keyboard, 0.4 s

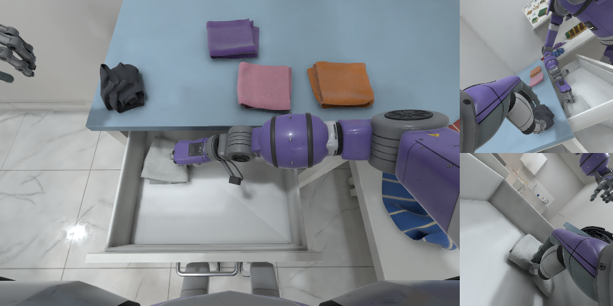R -138 557 186, -35 93 13, -94 -34 -5, 2, tips 16 36 125, 21 54 127, 5 54 126, -13 47 122. L -381 268 258, 26 97 4, -96 26 -13, 34, tips 15 -22 124, 21 -71 125, 4 -71 125, -12 -72 122. Base. Head 0 69. Camera 1250, 0 93 36, 100 0 0

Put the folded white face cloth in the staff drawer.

R> d4 w1 j1 x2
